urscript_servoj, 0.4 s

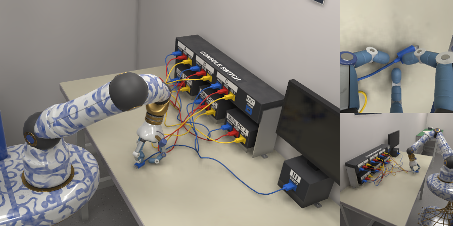R joints 57 51 73 123 -54 74 -99, 375 -34 5, -25 -13 -96, -83 54 15, 25, tips 0 -21 131, 17 10 131, -18 10 130. Torso joints 497. Base. Camera -123 -1023 909, 43 73 -53, 88 -47 7
servoj([0.9883, 0.8914, 1.2824, 2.1391, -0.9445, 1.2856, -1.7288])
rq_move(210)
set_thumb([0.000, -0.021, 0.131])
set_index([0.017, 0.010, 0.131])
set_middle([-0.018, 0.010, 0.130])
set_torso([0.497])
set_base([0.000, 0.000, 0.0000])

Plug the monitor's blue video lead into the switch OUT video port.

servoj([0.9639, 0.8978, 1.2640, 2.1201, -0.9290, 1.3196, -1.7344])
rq_move(221)
set_thumb([0.000, -0.019, 0.132])
set_index([0.015, 0.009, 0.132])
set_middle([-0.015, 0.008, 0.132])
set_base([0.000, 0.000, 0.0001])
